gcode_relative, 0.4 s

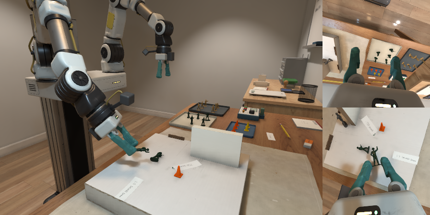R 550 -318 106, 56 30 -77, 47 -88 0, 21. L 422 106 235, 0 0 -100, 1 100 0, 72. Camera 814 -651 327, -45 85 -28, 88 47 0

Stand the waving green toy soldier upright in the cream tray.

T1 G91 G1 X-8.2 Y92.2 Z14.0 A7.1 B-16.6 C7.2 S11.0
T2 G91 G1 X23.9 Y-11.7 Z-10.9 A-13.6 B-5.5 C-10.1 S30.1
